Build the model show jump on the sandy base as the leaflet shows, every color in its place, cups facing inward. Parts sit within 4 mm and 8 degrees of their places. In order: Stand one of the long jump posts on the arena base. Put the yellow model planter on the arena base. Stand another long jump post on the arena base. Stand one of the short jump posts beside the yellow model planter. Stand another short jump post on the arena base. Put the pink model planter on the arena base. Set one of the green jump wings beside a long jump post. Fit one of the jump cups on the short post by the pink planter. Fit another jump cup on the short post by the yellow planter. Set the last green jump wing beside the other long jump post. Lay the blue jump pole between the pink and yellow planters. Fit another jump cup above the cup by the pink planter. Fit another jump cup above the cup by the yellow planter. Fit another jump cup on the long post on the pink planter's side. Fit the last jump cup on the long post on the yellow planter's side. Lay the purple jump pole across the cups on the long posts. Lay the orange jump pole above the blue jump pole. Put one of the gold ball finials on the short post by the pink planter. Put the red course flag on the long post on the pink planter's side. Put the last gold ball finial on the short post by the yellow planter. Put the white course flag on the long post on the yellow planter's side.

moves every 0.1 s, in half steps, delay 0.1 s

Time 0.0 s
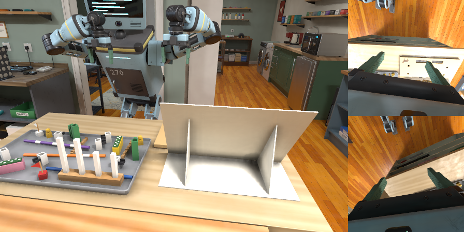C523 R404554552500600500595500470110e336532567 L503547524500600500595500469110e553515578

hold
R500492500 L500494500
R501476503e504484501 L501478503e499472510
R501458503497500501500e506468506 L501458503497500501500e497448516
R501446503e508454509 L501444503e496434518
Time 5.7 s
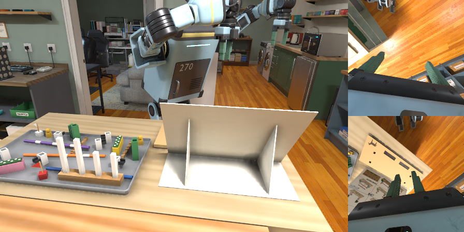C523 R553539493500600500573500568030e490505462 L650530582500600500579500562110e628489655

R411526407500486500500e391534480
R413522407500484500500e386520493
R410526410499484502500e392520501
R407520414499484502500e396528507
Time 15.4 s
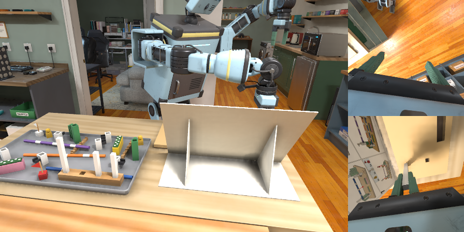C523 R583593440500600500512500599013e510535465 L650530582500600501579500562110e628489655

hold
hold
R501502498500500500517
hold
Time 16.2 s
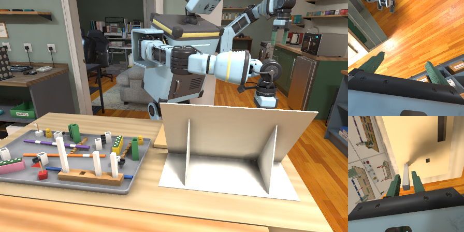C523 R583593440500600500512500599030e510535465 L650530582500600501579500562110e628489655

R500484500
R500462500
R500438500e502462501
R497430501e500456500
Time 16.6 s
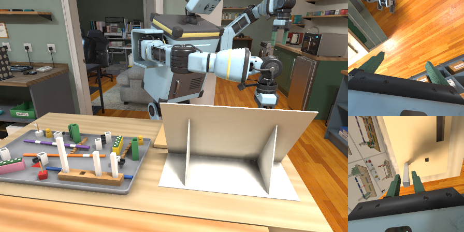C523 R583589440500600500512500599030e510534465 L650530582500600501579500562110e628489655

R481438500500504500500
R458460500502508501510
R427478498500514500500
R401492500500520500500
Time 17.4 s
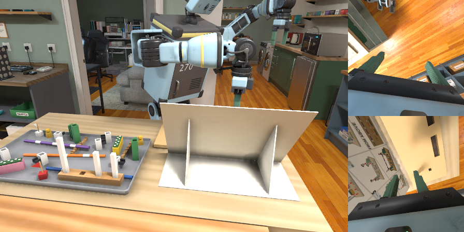C523 R556577440500600500534500594040e480527455 L650530582500600500579500562110e628489655

R384514501502540501500e385508503
R386512501502540501500
R386514501499540502500
R386514501499540502500
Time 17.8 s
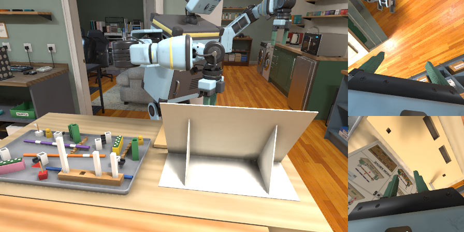C523 R531580441500600500559500581040e455528455 L650530582500600500579500562110e628489655

R387516502502542501500
R387516502502542501500
R388520500500540500500
R388524500500540500500
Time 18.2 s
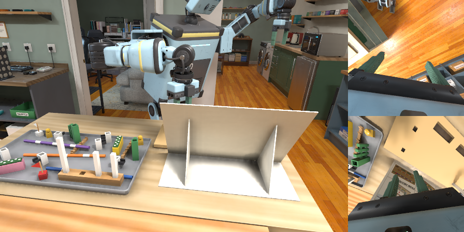C523 R507583441500600500581500559040e433531462 L650530582500600500579500562110e628490655

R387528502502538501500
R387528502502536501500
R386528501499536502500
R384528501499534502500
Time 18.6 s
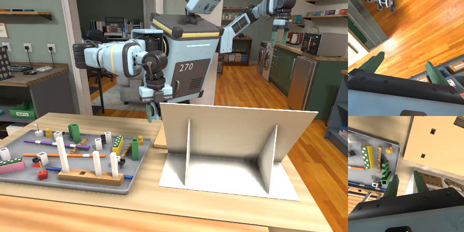C523 R482588441500600501594500534040e413533475 L650530582500600500579500562110e628490655

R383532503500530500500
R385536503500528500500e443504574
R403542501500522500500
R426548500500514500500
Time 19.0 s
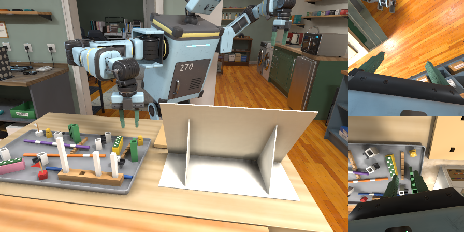C523 R460594441500600500599500513040e399533491 L650530582500600500579500562110e628490655

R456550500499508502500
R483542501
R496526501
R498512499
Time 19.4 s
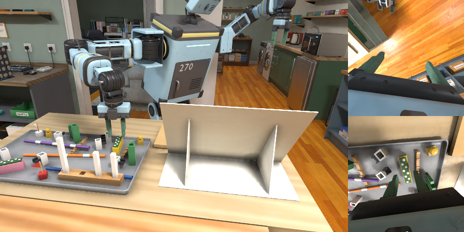C523 R447605441500600500600500503040e396533496 L650530582500600501579500562110e628490655

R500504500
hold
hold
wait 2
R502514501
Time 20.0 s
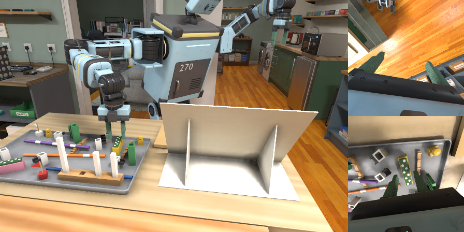C523 R447607441500600500600500503040e396533496 L650530582500600501579500562110e628489655

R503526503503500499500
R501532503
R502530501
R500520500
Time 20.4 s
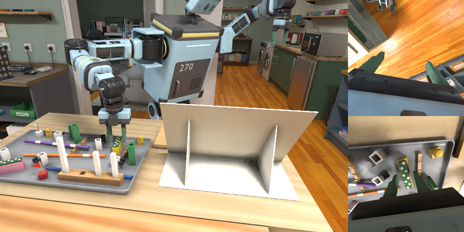C523 R447611442500600501600500503040e397533495 L650530582500600501579500562110e628489655

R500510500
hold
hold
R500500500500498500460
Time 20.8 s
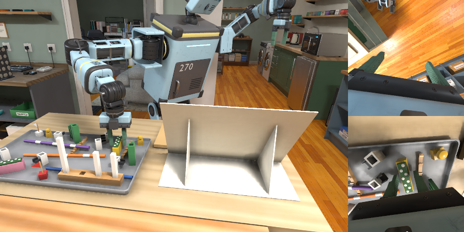C523 R447614442500600501600500503040e398533494 L650530582500600501579500562110e628489655

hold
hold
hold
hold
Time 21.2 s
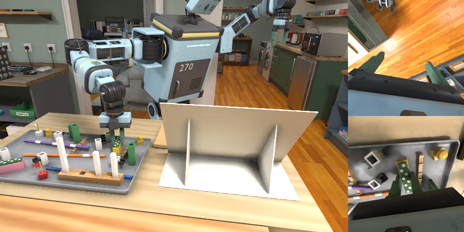C523 R447614442500600501600500504023e398533494 L650530582500600501579500562110e628489655

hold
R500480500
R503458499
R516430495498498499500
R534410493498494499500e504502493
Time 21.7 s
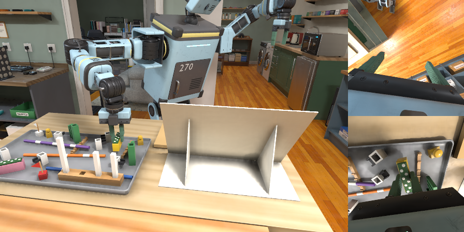C523 R448608441500600501600500504023e397532495 L650530582500600501579500562110e628489655

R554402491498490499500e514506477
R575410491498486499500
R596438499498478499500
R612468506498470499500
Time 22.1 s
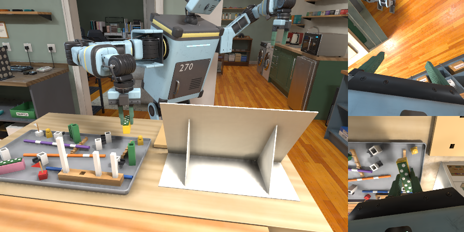C523 R461589440501600499599499513023e399533491 L650530582500600501579500562110e628489655

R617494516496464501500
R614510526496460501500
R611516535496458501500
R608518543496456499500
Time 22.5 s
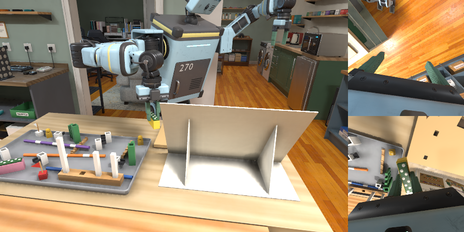C523 R482587443501600497593501536023e411532477 L650530582500600501579500562110e628489655

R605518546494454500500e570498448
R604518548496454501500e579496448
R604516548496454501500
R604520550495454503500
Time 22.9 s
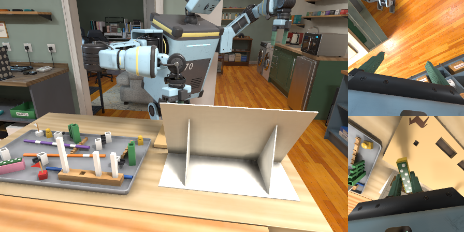C523 R507592455502600493573503568023e427533465 L650530582500600501579500562110e628489655

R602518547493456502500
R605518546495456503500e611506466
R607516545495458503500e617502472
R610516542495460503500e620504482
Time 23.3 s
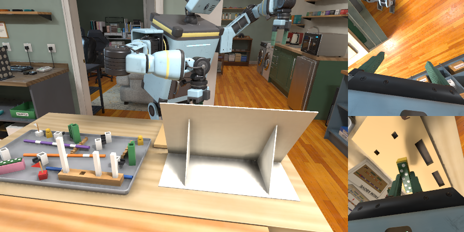C523 R530596465502599490546508588023e450535456 L650530582500600501579500562110e628489655

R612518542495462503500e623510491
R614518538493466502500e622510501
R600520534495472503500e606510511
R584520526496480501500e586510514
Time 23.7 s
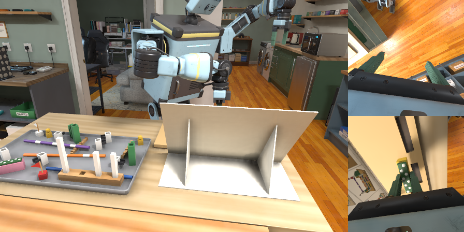C523 R554600474503599487521512597023e477536454 L650530582500600501579500562110e628490655

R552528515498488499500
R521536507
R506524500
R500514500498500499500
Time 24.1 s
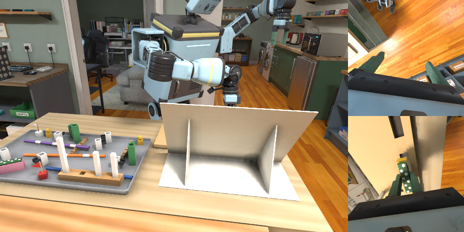C523 R563606477504599486513513598023e490539457 L650530582500600501579500562110e628489655

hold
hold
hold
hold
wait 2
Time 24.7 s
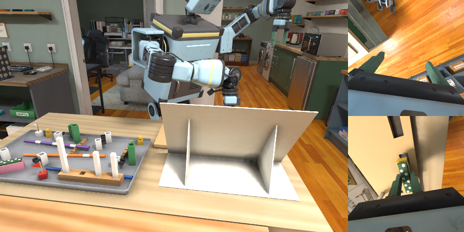C523 R563607477504599485513514598023e490540457 L650530582500600501579500562110e628489655

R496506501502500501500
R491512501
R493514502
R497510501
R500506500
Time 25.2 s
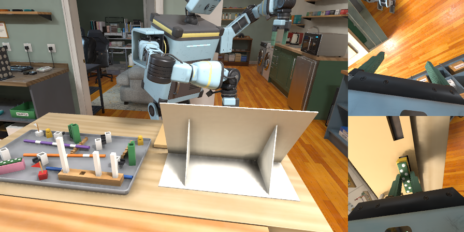C523 R562609477504599486513513598023e489541457 L650530582500600501579500562110e628490655

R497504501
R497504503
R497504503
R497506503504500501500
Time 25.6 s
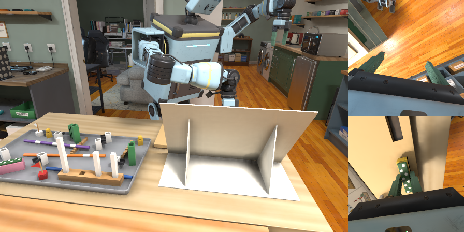C523 R562610477504599486513514598023e489542457 L650530582500600501579500562110e628489655

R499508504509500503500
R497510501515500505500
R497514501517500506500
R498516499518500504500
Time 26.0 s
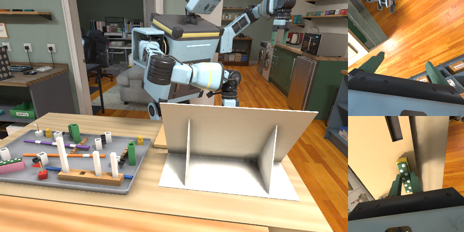C523 R562610477502600491513509599023e489543457 L650530582500600501579500562110e628489655

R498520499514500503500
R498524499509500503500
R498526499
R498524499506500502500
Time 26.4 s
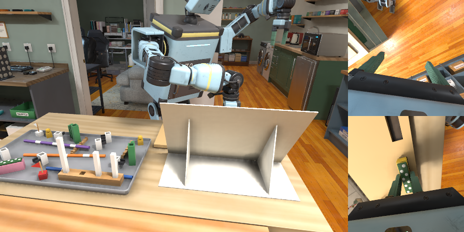C523 R562611477500600499512501599024e489544457 L650530582500600501579500562110e628489655

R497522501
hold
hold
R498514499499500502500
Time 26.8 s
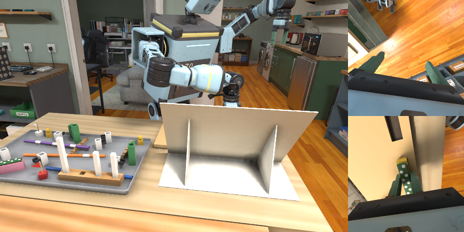C523 R562612477500600500513500599023e489544457 L650530582500600501579500562110e628489655

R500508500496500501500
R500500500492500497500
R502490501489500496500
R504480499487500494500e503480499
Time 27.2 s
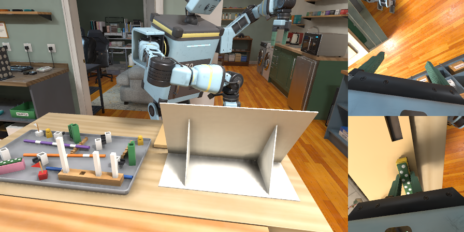C523 R562612477500600496513504599023e489544457 L650530582500600501579500562110e628490655

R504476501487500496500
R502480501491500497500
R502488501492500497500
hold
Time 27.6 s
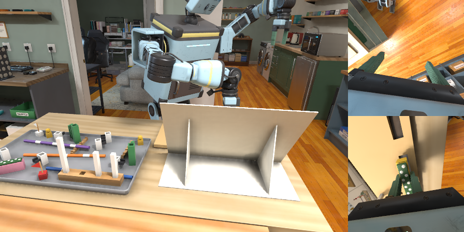C523 R563608477504599488513512599023e489541457 L650530582500600500579500562110e628489655

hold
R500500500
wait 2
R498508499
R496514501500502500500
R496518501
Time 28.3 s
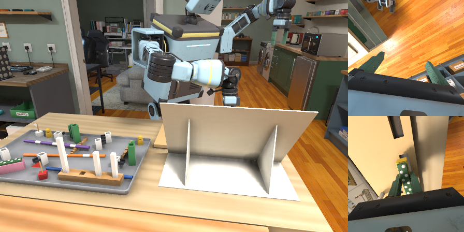C523 R563608477504599486513513598023e489540457 L650530582500600501579500562110e628489655

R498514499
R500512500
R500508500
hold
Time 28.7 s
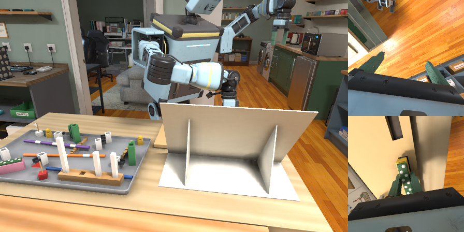C523 R562610477504599486514513598023e489542457 L650530582500600501579500562110e628489655

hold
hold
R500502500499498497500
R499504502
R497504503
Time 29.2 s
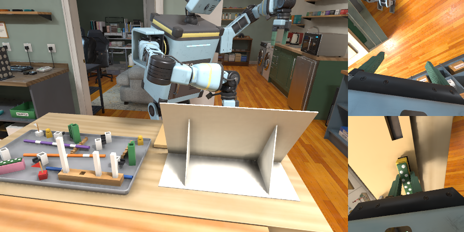C523 R562611477505599486513514598023e489543457 L650530582500600501579500562110e628489655

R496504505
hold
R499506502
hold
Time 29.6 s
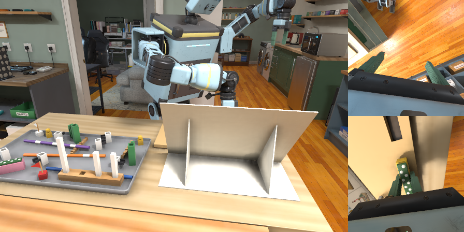C523 R562612477505599485513514598023e488543457 L650530582500600501579500562110e628489655

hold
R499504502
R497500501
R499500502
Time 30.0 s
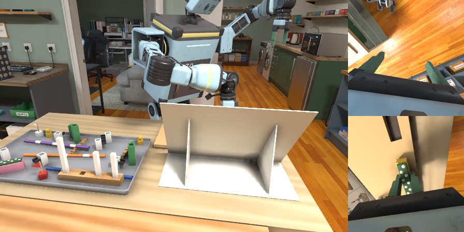C523 R562612478505599485513514598023e488543457 L650530582500600501579500562110e628489655

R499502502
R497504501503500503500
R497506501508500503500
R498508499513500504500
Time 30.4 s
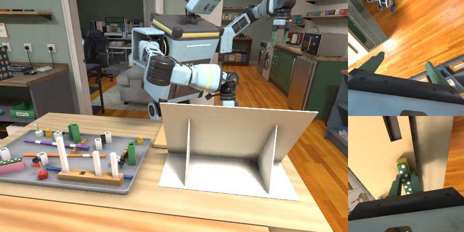C523 R562612478505599486513513598023e489543457 L650530582500600501579500562110e628489655

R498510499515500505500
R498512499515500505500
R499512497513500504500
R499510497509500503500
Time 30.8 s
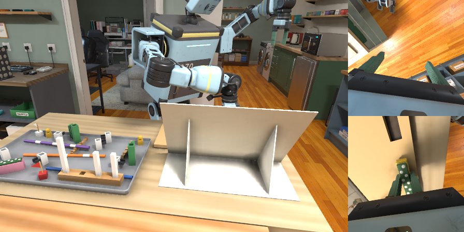C523 R562614477502600496513504599023e488545457 L650530582500600501579500562110e628489655

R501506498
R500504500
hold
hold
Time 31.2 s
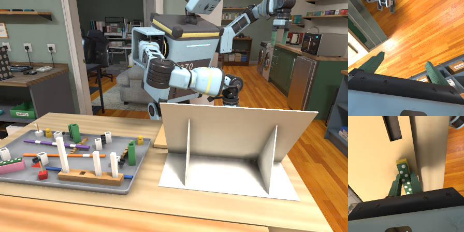C523 R562615477501600500513500599023e488546457 L650530582500600501579500562110e628489655

R500506500499500502517
hold
R500506500500500500500
R500506506
